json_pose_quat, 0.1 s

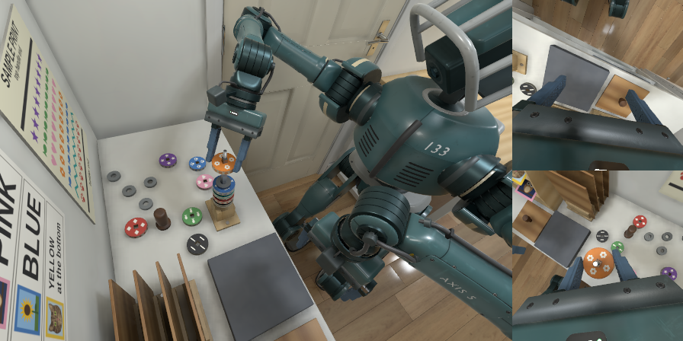R 484 -197 232, 46 28 -85, 52 -85 0, 53. L 435 84 167, 0 0 -100, 0 100 0, 110. Base. Camera 680 88 637, -46 -44 -77, -79 60 13
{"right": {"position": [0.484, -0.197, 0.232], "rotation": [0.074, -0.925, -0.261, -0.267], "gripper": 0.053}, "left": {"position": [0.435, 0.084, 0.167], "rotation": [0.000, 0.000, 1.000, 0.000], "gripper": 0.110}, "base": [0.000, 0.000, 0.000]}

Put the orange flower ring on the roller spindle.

{"right": {"position": [0.483, -0.197, 0.193], "rotation": [0.075, -0.925, -0.261, -0.267], "gripper": 0.044}}
